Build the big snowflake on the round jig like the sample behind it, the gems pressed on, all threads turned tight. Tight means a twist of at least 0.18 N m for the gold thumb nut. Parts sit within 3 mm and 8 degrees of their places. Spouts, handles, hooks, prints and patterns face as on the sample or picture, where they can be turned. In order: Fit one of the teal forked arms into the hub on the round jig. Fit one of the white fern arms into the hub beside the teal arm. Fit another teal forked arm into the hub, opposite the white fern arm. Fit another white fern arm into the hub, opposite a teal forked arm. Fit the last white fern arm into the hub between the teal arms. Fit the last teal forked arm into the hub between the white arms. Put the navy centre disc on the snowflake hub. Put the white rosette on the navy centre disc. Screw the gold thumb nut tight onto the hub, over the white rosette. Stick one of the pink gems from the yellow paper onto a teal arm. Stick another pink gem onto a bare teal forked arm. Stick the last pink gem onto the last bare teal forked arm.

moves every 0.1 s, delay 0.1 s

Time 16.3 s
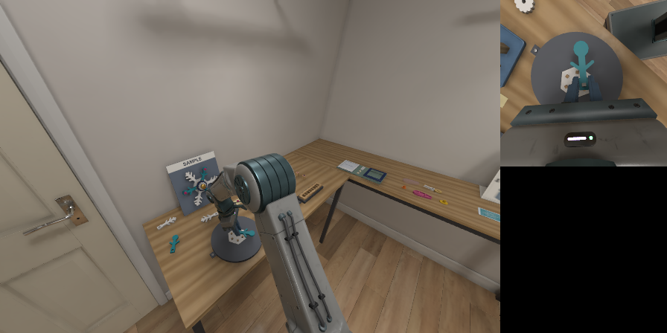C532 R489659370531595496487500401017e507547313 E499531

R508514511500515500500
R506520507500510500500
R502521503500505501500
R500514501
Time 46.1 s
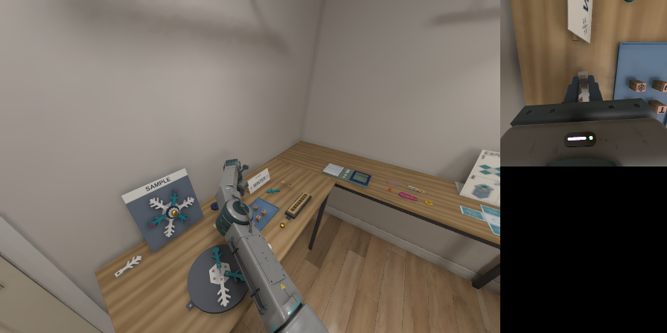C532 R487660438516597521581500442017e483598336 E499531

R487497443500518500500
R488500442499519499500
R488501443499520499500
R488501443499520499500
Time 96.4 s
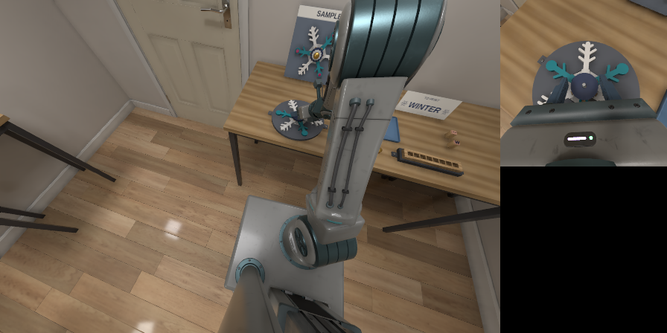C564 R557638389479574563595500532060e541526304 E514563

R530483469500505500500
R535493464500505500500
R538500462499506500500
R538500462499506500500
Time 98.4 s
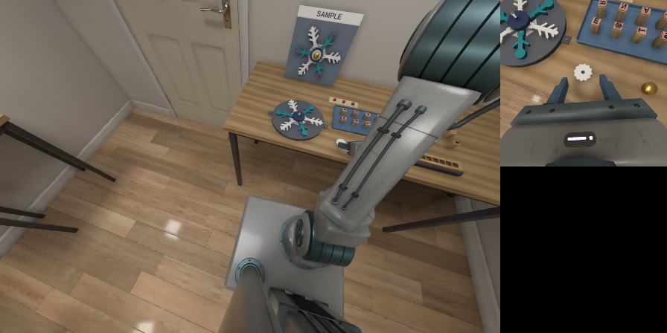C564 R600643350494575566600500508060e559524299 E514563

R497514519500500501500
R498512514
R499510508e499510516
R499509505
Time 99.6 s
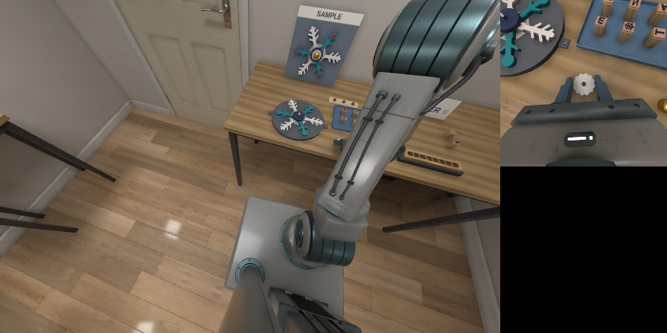C564 R600649356494574567600501509040e559529309 E514563

hold
hold
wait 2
R500490500
R499478501
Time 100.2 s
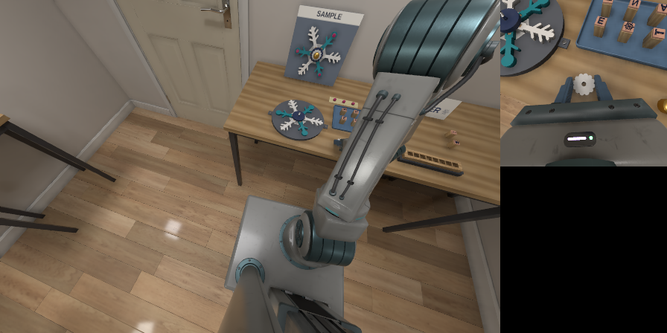C564 R599648356494575566600501508040e558529307 E514563

R494464505500499500500
R486459511500497500500
R473470521500493500500
R461486530500490500500
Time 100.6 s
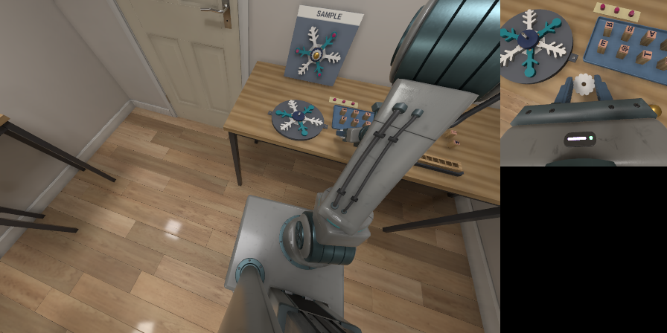C564 R594634361491575566599501513040e553520294 E514563

R455497536500489500500
R453499536500488500500
R454499535501488500500
R454499535500489500500e485506515
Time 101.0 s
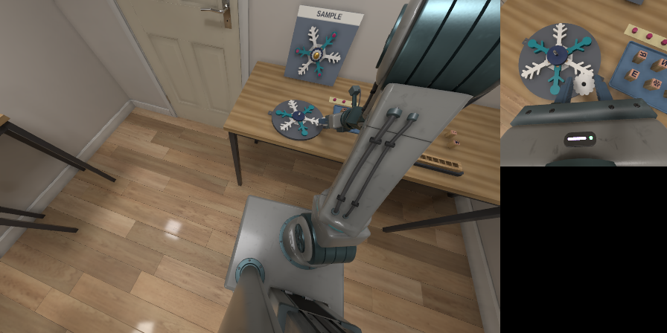C564 R575633376480575563595501530040e548521296 E514563

R456500534500489500500e484508516
R459501531500490500500e487509517
R469506523501492501500e491509516
R480508515501495501500
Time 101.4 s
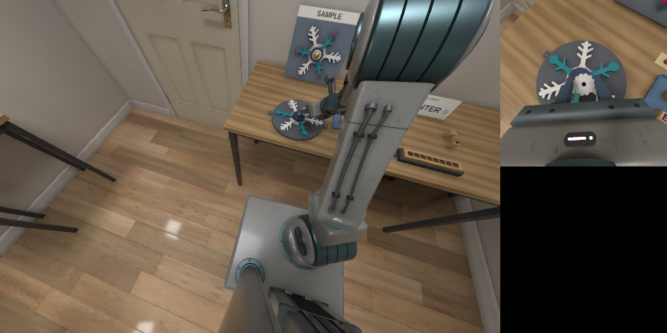C564 R558634388471575560590501543040e543525303 E514563

R491507507
R497502503500499500500
hold
hold
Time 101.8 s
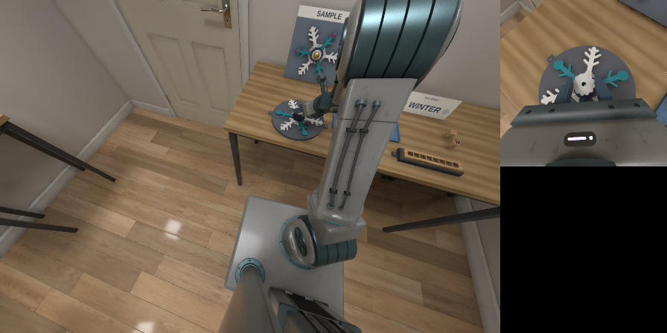C564 R556636390469574559589501545040e542526305 E514563

R501504500
R502509499
R502511500500501500500
R501510500
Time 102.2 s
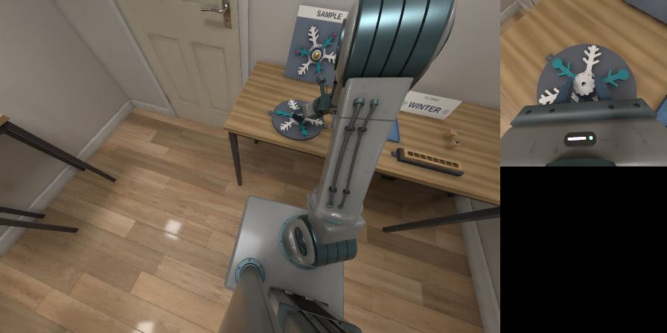C564 R556638390470574559590501544040e542527307 E514563

R500511500
R500513500
R500509500
hold
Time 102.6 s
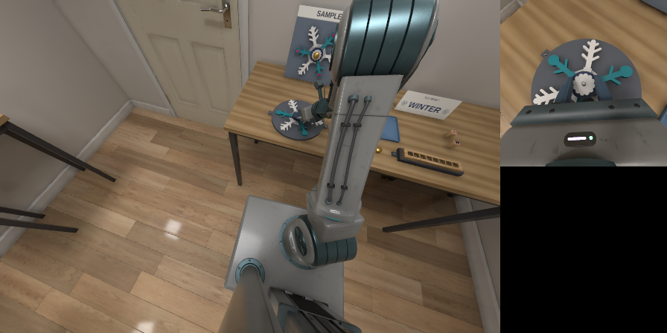C564 R556642390470574560590501544040e542529311 E514563

hold
R500502499500500499512
hold
hold
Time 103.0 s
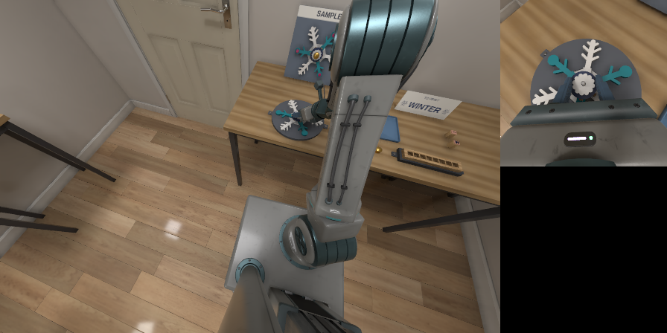C564 R556642390470574560590500544052e542529310 E514563

hold
R499502500
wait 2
R500492499499500500500
R503482497498500500493
R517477491495503499500
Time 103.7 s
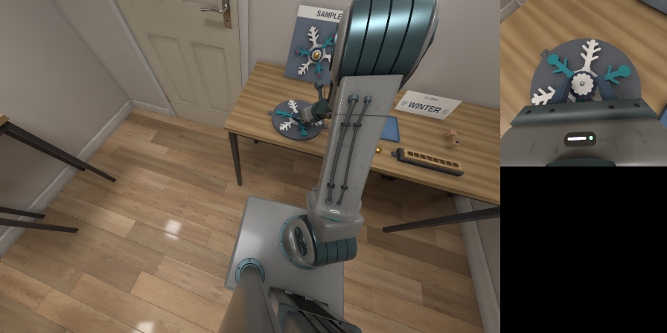C564 R556640390470575560590501544050e542528307 E514563

R532481483492506498500
R544489477489508498500
R548497474488509498500
R550502473487509497500e503501502
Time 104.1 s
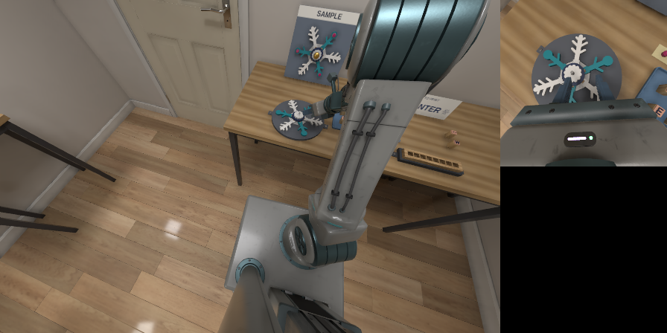C564 R570634383477582552593504536045e545524302 E514563

R549502472487509497500e502503506
R549501472487509498500
R549501472487510498500
R550502473487510497500
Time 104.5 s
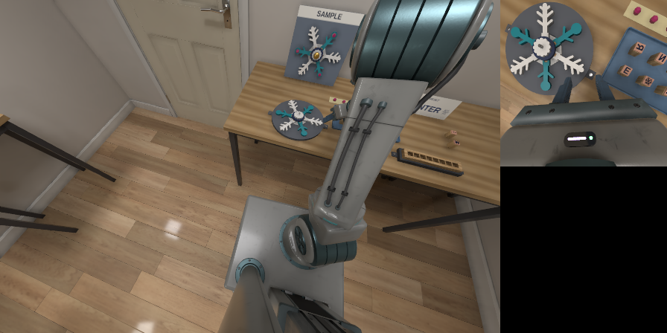C564 R591634371485591539597506522045e547526305 E514563

R548502473487509497500
R549501472487509497500
R549501472487509498500
R549500472487510498500
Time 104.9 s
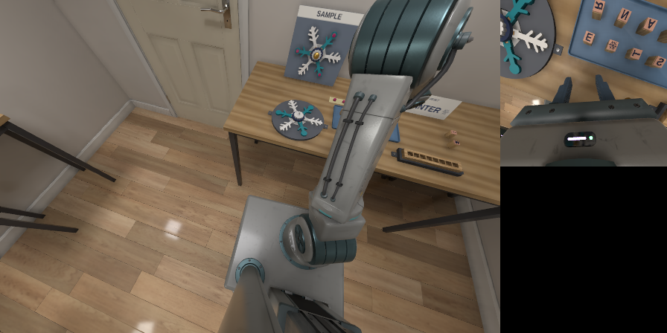C564 R611635359493597523600505508045e551530312 E514563

R548501472487510497500e513520524
R546503473488509497500e515522524
R542507475489508498500
R531512482492505498500
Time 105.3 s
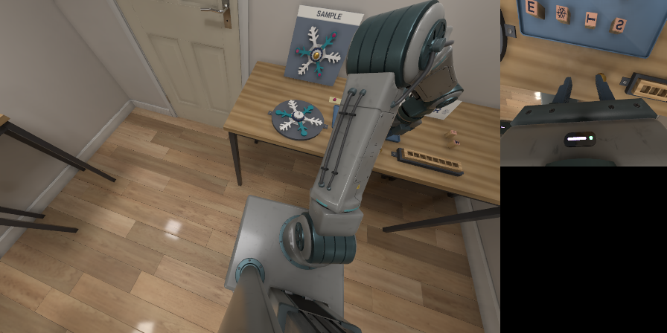C564 R631636348498600506600502494045e558539321 E514563

R517515490495503499500
R506511497
R502505499
hold
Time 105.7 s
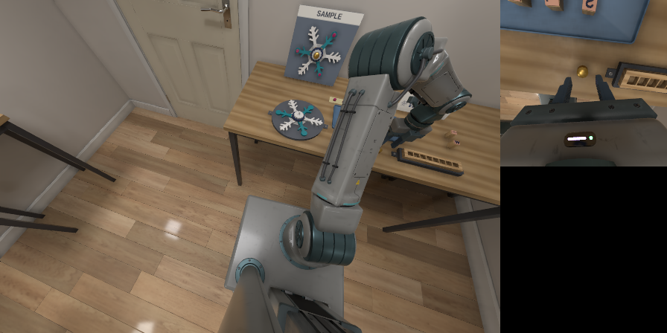C564 R637641344499600499599501489045e561543324 E514563

hold
R499507501500500499500
R498515501
R497519502
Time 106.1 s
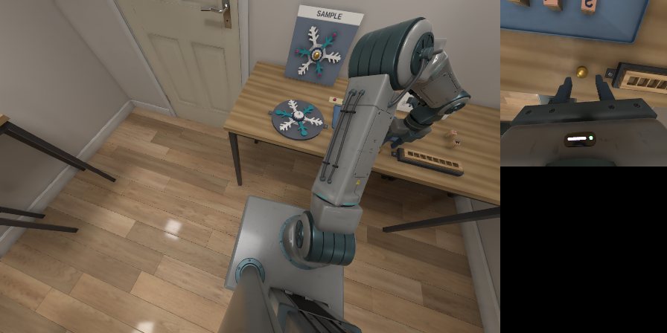C564 R637642344500600499599500489045e561544325 E514563

R498517501
R498514501
R499511500
R499507500
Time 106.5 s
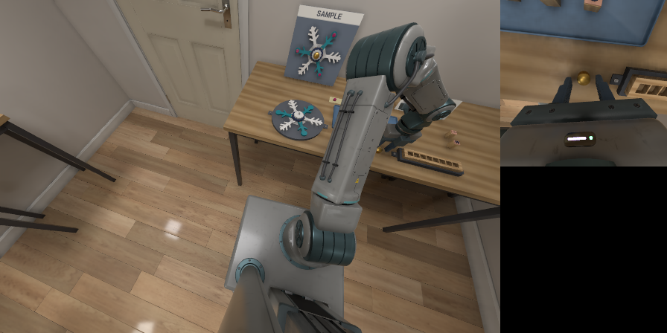C564 R636649345500600499599500489045e562546327 E514563

hold
hold
R500499501500500500460
R500499500500500500460
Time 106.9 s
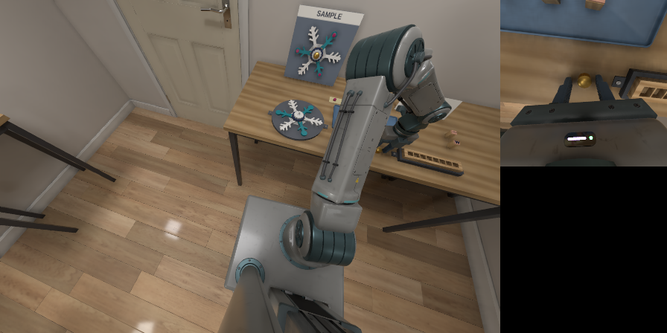C564 R636650344500600499599500489043e562546328 E514563

R500500500500500500472
hold
hold
hold
R500488500
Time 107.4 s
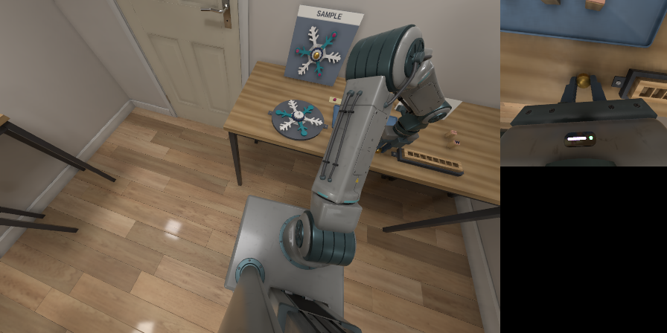C564 R636650345500600499599500489025e562546328 E514563

R499476501
R492464504
R483461509
R468472517
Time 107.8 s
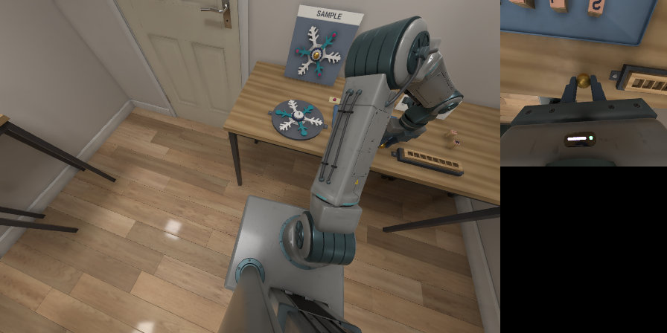C564 R633637347500600500599500489025e557540323 E514563

R457488524
R451498527
R450498528
R450499527e465499498
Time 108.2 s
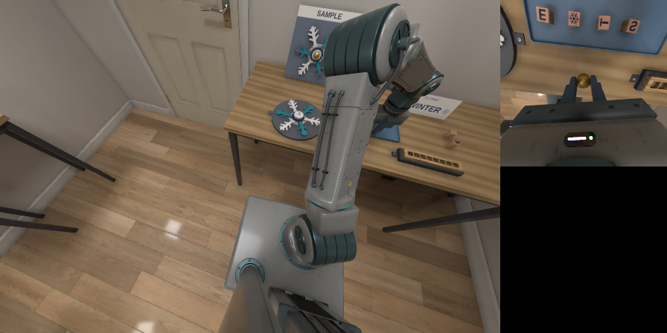C564 R616634356500600499599500489025e546538321 E514563

R450499528
R450499528500500500500
R450498528
R450499527
